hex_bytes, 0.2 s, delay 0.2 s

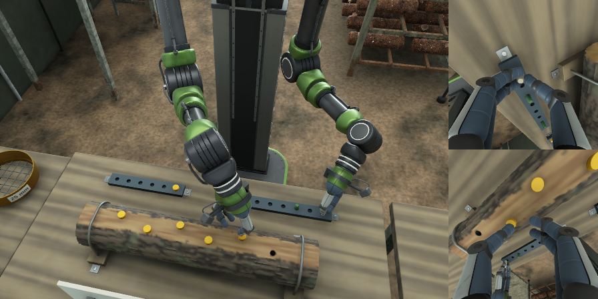R 9 774 387, 2 100 -3, -72 4 70, 24, tips 0 -24 148, 12 18 147, -12 17 147. L 277 893 496, -18 95 -24, -61 -30 -73, 1, tips 0 9 146, 12 -8 147, -12 -10 147. Base. Camera 945, -1 78 63, 100 2 0

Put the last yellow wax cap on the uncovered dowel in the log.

7FFA4A7D69298718ADD9A80080C7F78008008008008008007FE9C66BE7F387187AFFF800800800800800800800800800800800800
